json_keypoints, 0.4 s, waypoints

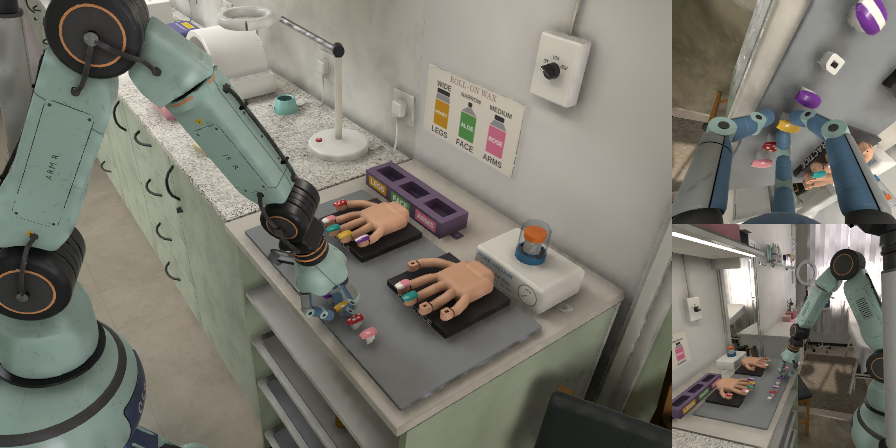R 422 23 916, 31 12 -94, 88 36 33, 19, tips 0 -21 147, 14 7 148, -14 7 148. Base. Camera 287 -707 1619, 15 80 -58, 98 -18 -1
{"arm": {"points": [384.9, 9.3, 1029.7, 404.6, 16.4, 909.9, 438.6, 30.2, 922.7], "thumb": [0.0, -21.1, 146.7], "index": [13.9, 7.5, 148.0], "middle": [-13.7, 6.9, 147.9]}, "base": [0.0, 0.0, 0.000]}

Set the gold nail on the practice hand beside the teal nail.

{"arm": {"points": [391.9, 7.6, 1063.3, 418.1, 17.3, 945.9, 439.1, 25.8, 953.8], "thumb": [0.0, -21.2, 146.8], "index": [2.2, 5.0, 143.1], "middle": [-3.1, 3.4, 143.2]}, "base": [-0.1, 0.0, 0.000]}
